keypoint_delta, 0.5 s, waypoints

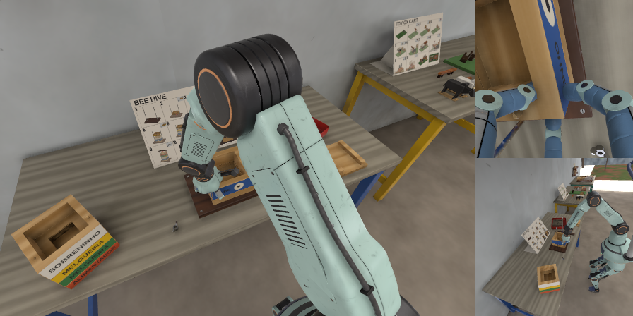R -84 678 471, 10 96 27, -34 29 -90, 22, tips 0 -21 147, 16 9 145, -16 8 145. Base. Camera 1521, 0 74 68, 100 0 0

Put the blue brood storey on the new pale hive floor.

R500501501503497509496503491t500493500i506503500m494503500 B500500500
